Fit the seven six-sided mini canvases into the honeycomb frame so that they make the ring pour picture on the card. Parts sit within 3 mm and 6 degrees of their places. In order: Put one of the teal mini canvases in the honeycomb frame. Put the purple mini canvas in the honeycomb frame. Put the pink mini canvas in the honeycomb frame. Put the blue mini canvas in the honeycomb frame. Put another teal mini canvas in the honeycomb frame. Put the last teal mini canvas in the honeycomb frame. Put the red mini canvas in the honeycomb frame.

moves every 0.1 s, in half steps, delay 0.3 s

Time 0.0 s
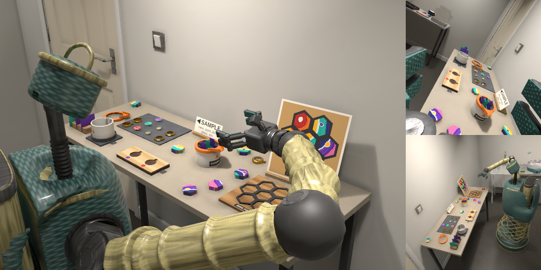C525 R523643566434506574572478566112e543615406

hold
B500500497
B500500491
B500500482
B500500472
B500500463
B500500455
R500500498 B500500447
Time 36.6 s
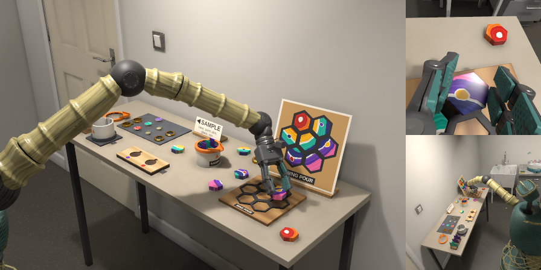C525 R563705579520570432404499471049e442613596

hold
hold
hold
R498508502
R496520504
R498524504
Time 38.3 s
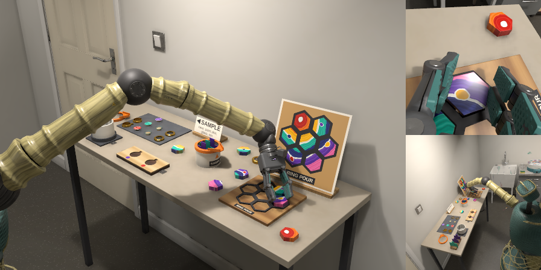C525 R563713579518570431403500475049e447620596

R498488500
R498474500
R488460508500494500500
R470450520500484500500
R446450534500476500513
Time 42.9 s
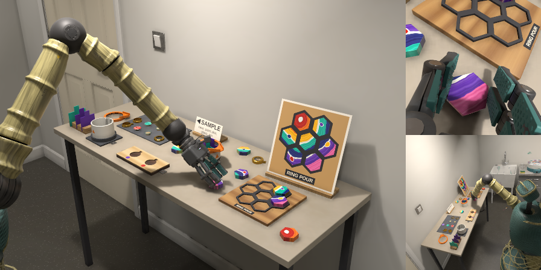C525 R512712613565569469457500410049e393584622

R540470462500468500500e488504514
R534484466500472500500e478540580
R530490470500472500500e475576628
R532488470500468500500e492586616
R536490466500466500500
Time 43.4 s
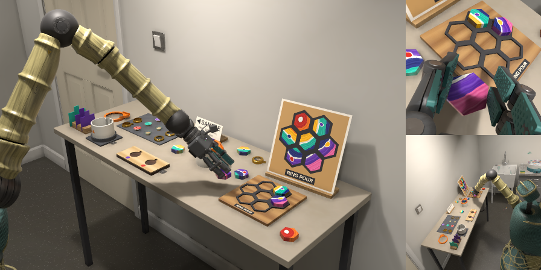C525 R519699605570569484478500402049e391577612

R540496460500464498500
R540500460502462498500e562520480
R538502464502462498500
R538506464500464500500
R536508462500464500500e572500436
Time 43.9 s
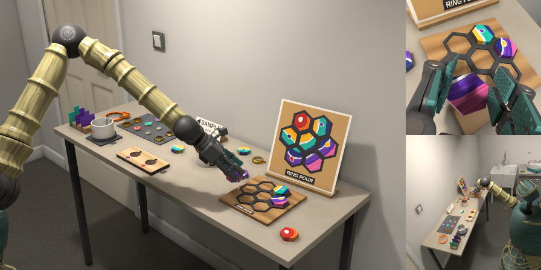C525 R529697596572570506508500400049e393592630

R536510464502462500500e574502432
R534512466502462500500e572506428
R534516464500464500500
R534520464500464500500
R530524470500466500500
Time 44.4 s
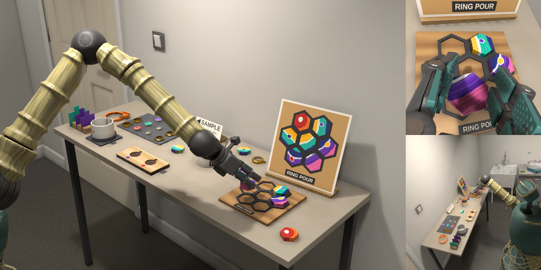C525 R539699586566569530542500409049e412593616

R522528476502474500500e554524450
R512524486502484500500
R504512494
hold
hold
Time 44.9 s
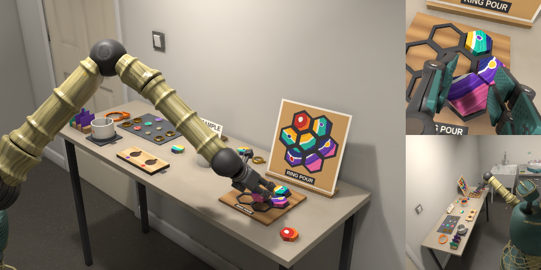C525 R548705577553569549568500426049e430598598

hold
hold
R500510504500498500500
R500520506
R502524504
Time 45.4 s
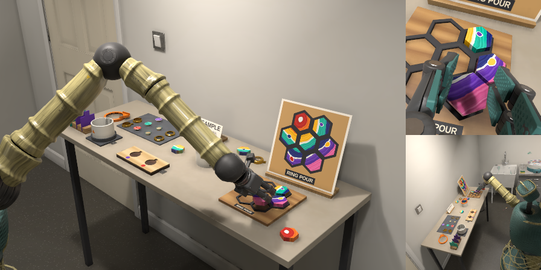C525 R548707577552569551570501428049e432599596

R500520500
R498512498
R498508500
R500506500
hold
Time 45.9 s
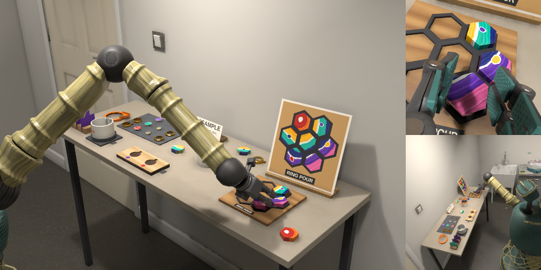C525 R549711577551569551570501429049e434601596

hold
R498502500500500500510
R498502500500500500506
hold
hold
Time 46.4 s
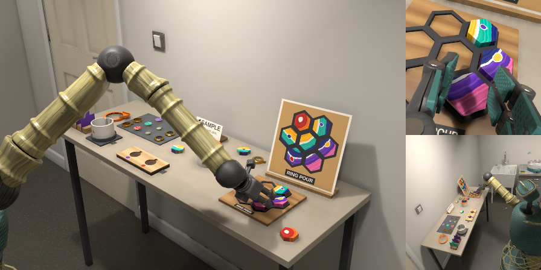C525 R549712577551569551570500429049e434601595

R500488502e496500508
R500474502e490494508
R496462510500496500500e484486506
R492452526500488498500e480480504
R488454548500478498513e482482506
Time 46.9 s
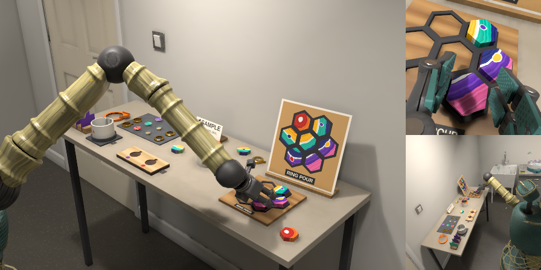C525 R549711577551569551570500429055e434602596

R484466564500470500500e488490506
R482480572500466500500e494498506
R484488574500466500500e498502506
R482490576502466500500e502504506
R480494574502466500500e504508506
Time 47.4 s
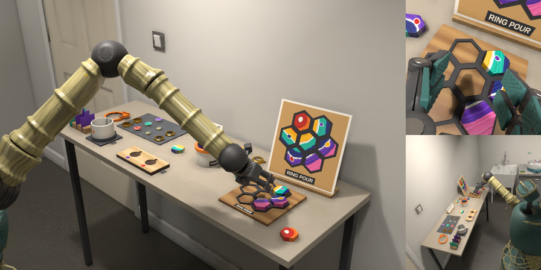C525 R546701589542569559582500443068e430598598

R482498574502466500500e506512508
R482500574502466500500e508516510
R482502574500466500500
R482506574500466500500
R482512574502466500500
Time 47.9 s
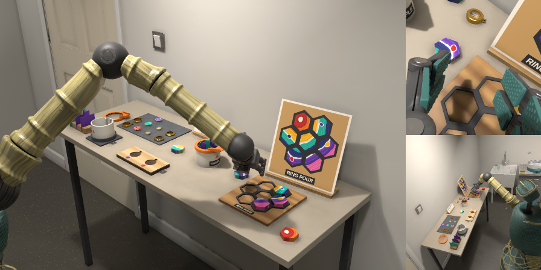C525 R542700609521568570596500471068e430600600

R482516572502466500500e518532516
R486522562502470500500
R488526548500478500500
R492522526500488500500
hold
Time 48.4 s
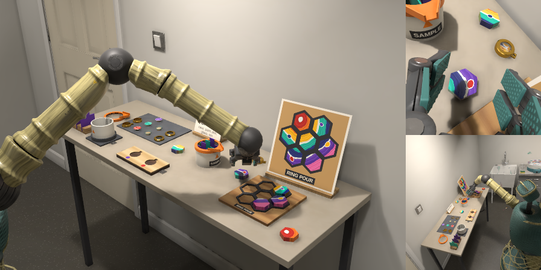C525 R537703626501568573600500499068e433605604

hold
hold
hold
R498522502
R498544502500498500500e514524506
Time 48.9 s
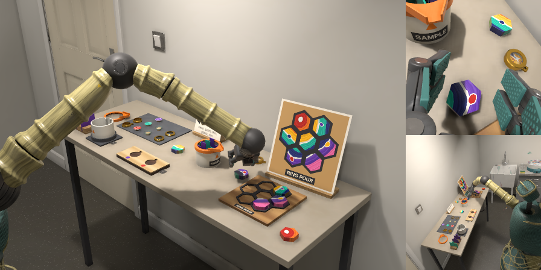C525 R536707633493568573599500510068e435610606

R498544502e514524506
R498526502e508514502
R496508500e504506500
Re502502502
hold
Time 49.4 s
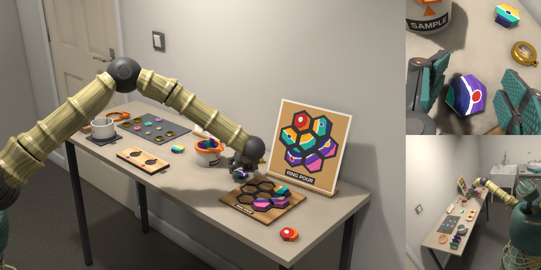C525 R536715634492568573599500511068e438613606

hold
hold
hold
hold
R498498500
hold
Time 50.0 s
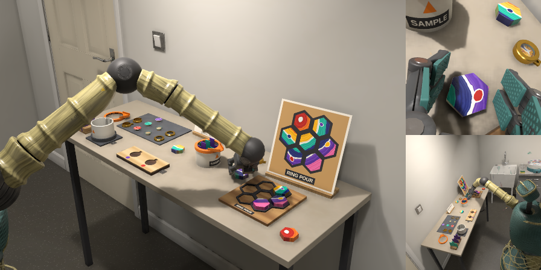C525 R536716634492568573599500511068e438614607

hold
hold
R498498500500500500476
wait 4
R500498500500500500492
R500490500
